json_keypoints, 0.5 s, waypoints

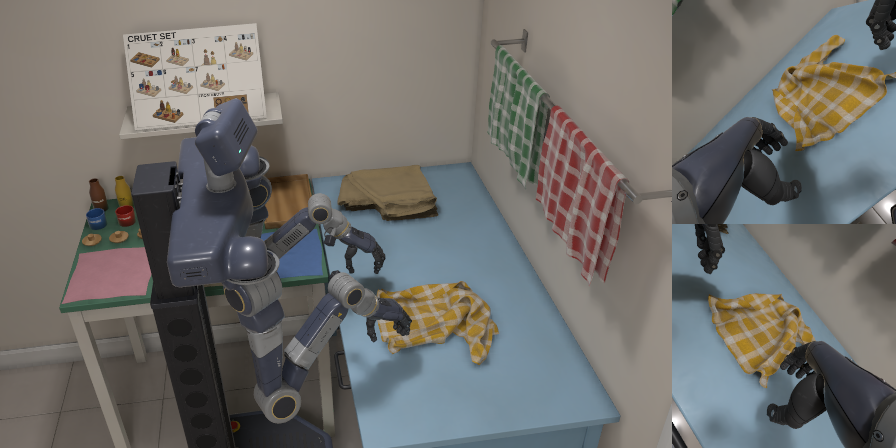R 395 -95 868, 2 0 -100, 92 38 2, 55, tips 15 12 124, 21 82 126, 4 82 125, -13 82 121, -28 84 109. L 384 174 867, 2 0 -100, -99 15 -2, 55, tips 15 -11 124, 20 -82 126, 4 -82 125, -13 -82 122, -28 -84 110. Base. Camera 152 -1386 2117, 8 82 -57, 99 -13 -4
{"right": {"points": [392.7, -95.8, 988.1, 360.5, -109.7, 867.4, 429.9, -80.9, 869.0], "thumb": [14.7, 12.0, 124.2], "index": [20.7, 82.3, 125.7], "middle": [4.0, 82.1, 125.4], "ring": [-12.8, 82.4, 121.3], "little": [-27.6, 84.2, 109.3]}, "left": {"points": [381.5, 174.2, 987.2, 346.6, 179.5, 866.5, 421.3, 168.2, 868.0], "thumb": [15.1, -11.4, 124.1], "index": [20.5, -82.0, 125.7], "middle": [3.9, -81.7, 125.1], "ring": [-12.6, -82.1, 121.6], "little": [-27.8, -84.2, 109.6]}, "base": [0.0, 0.0, 0.000]}

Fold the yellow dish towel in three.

{"right": {"points": [404.7, -85.4, 969.9, 392.2, -88.6, 844.8, 464.2, -72.7, 859.8], "thumb": [14.8, 11.6, 124.3], "index": [21.4, 82.0, 125.5], "middle": [3.9, 82.1, 125.3], "little": [-27.7, 83.9, 109.0]}, "left": {"points": [417.7, 175.8, 969.4, 404.6, 177.7, 844.2, 478.1, 167.1, 859.3], "thumb": [15.1, -11.5, 124.1], "middle": [4.0, -82.4, 125.1], "ring": [-12.4, -81.4, 121.4], "little": [-27.7, -84.2, 109.6]}}
